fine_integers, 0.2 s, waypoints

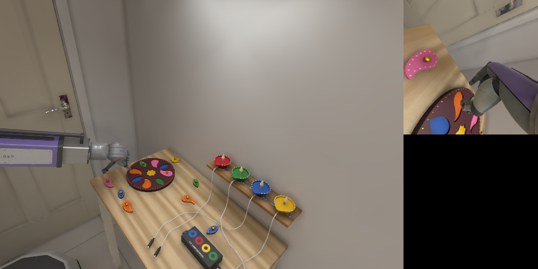R 634 -51 61, 46 -1 -89, 1 100 -1, 20, tips 15 20 122, 15 75 123, 6 36 86, -8 31 75, -18 32 66. Base. Camera 293 -934 825, 59 61 -53, 75 -66 8
63382,-5112,6072,160,26652,-116,2002,1509,2018,12161,1493,7459,12298,641,3581,8600,-835,3084,7503,-1799,3183,6618,0,0,0

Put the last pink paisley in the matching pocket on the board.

58595,-5570,6038,-2185,27023,428,2032,1519,2032,12163,1460,7527,12275,622,3630,8707,-851,3126,7623,-1798,3231,6917,-3,3,0
